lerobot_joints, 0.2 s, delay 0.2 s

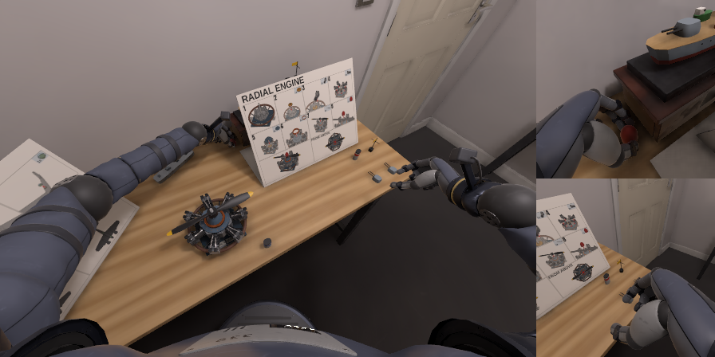R joints -27 58 19 134 39 -55 82, 448 -331 172, 35 51 -79, 82 -58 0, 21, tips 15 22 124, 15 72 125, 7 43 74, -10 40 66, -21 39 60. L joints 57 25 -72 57 45 -32 69, 730 139 19, 14 -47 -87, -96 -29 0, 21, tips 15 -28 124, 24 -64 126, 6 -65 125, -10 -40 63, -21 -40 56. Torso joints 744. Base. Head 0 54. Camera 122 0 625, 58 0 -81, 0 -100 0
{"right_j1.pos": -26.9, "right_j2.pos": 58.3, "right_j3.pos": 19.0, "right_j4.pos": 134.0, "right_j5.pos": 39.0, "right_j6.pos": -55.3, "right_j7.pos": 81.9, "right_grip.pos": 22, "right_thumb_x.pos": 15.5, "right_thumb_y.pos": 21.6, "right_thumb_z.pos": 124.4, "right_index_x.pos": 15.1, "right_index_y.pos": 72.2, "right_index_z.pos": 125.5, "right_middle_x.pos": 6.6, "right_middle_y.pos": 43.4, "right_middle_z.pos": 74.0, "right_ring_x.pos": -9.9, "right_ring_y.pos": 40.4, "right_ring_z.pos": 65.7, "right_little_x.pos": -21.5, "right_little_y.pos": 39.3, "right_little_z.pos": 59.6, "left_j1.pos": 57.2, "left_j2.pos": 25.3, "left_j3.pos": -72.5, "left_j4.pos": 56.9, "left_j5.pos": 45.5, "left_j6.pos": -32.2, "left_j7.pos": 68.6, "left_grip.pos": 22, "left_thumb_x.pos": 15.3, "left_thumb_y.pos": -28.4, "left_thumb_z.pos": 124.0, "left_index_x.pos": 23.7, "left_index_y.pos": -63.6, "left_index_z.pos": 125.8, "left_middle_x.pos": 6.4, "left_middle_y.pos": -64.9, "left_middle_z.pos": 124.9, "left_ring_x.pos": -9.6, "left_ring_y.pos": -40.0, "left_ring_z.pos": 62.9, "left_little_x.pos": -20.8, "left_little_y.pos": -39.7, "left_little_z.pos": 56.5, "t1.pos": 743.6, "forward.pos": 0.0, "left.pos": 0.0, "turn_left.pos": 0.0, "pan.pos": 0.0, "tilt.pos": 54.5}

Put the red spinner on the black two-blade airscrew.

{"right_j1.pos": -26.9, "right_j2.pos": 58.3, "right_j3.pos": 19.0, "right_j4.pos": 134.1, "right_j5.pos": 39.0, "right_j6.pos": -55.3, "right_j7.pos": 82.0, "right_grip.pos": 22, "right_thumb_x.pos": 15.6, "right_thumb_y.pos": 21.4, "right_thumb_z.pos": 124.4, "right_index_x.pos": 15.1, "right_index_y.pos": 72.1, "right_index_z.pos": 125.4, "right_middle_x.pos": 6.6, "right_middle_y.pos": 43.7, "right_middle_z.pos": 73.9, "right_ring_x.pos": -9.9, "right_ring_y.pos": 40.4, "right_ring_z.pos": 65.5, "right_little_x.pos": -20.8, "right_little_y.pos": 39.4, "right_little_z.pos": 59.1, "left_j1.pos": 58.6, "left_j2.pos": 27.2, "left_j3.pos": -71.4, "left_j4.pos": 61.2, "left_j5.pos": 45.5, "left_j6.pos": -35.9, "left_j7.pos": 69.5, "left_grip.pos": 6, "left_thumb_x.pos": 15.3, "left_thumb_y.pos": -34.3, "left_thumb_z.pos": 123.0, "left_index_x.pos": 23.6, "left_index_y.pos": -58.5, "left_index_z.pos": 124.0, "left_middle_x.pos": 6.1, "left_middle_y.pos": -60.9, "left_middle_z.pos": 123.6, "left_ring_x.pos": -9.6, "left_ring_y.pos": -40.0, "left_ring_z.pos": 59.3, "left_little_x.pos": -20.9, "left_little_y.pos": -39.9, "left_little_z.pos": 53.9, "t1.pos": 743.6, "forward.pos": -0.1, "left.pos": 0.0, "turn_left.pos": 0.0, "pan.pos": 0.1, "tilt.pos": 54.5}
